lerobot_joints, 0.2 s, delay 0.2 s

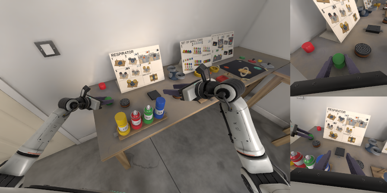R joints 29 21 -18 117 -138 78 -3, 565 -89 189, 63 52 -57, 64 -77 0, 64. L joints 10 38 -7 98 -130 50 -13, 594 315 30, 74 -28 -62, -36 -93 0, 50. Torso joints 380. Base. Head 6 45. Camera 151 8 532, 71 7 -71, 10 -99 0
{"right_j1.pos": 29.4, "right_j2.pos": 21.2, "right_j3.pos": -18.4, "right_j4.pos": 116.6, "right_j5.pos": -138.1, "right_j6.pos": 78.4, "right_j7.pos": -3.0, "right_grip.pos": 50, "left_j1.pos": 9.6, "left_j2.pos": 38.2, "left_j3.pos": -7.1, "left_j4.pos": 98.0, "left_j5.pos": -129.9, "left_j6.pos": 50.4, "left_j7.pos": -12.8, "left_grip.pos": 39, "t1.pos": 380.0, "forward.pos": 0.0, "left.pos": 0.0, "turn_left.pos": 0.0, "pan.pos": 5.8, "tilt.pos": 44.8}

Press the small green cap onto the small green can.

{"right_j1.pos": 29.3, "right_j2.pos": 21.3, "right_j3.pos": -18.3, "right_j4.pos": 116.6, "right_j5.pos": -138.0, "right_j6.pos": 78.4, "right_j7.pos": -3.0, "right_grip.pos": 50, "left_j1.pos": 10.0, "left_j2.pos": 38.6, "left_j3.pos": -7.0, "left_j4.pos": 100.6, "left_j5.pos": -130.5, "left_j6.pos": 52.5, "left_j7.pos": -10.9, "left_grip.pos": 35, "t1.pos": 380.0, "forward.pos": 0.0, "left.pos": 0.0, "turn_left.pos": 0.0, "pan.pos": 5.8, "tilt.pos": 44.8}
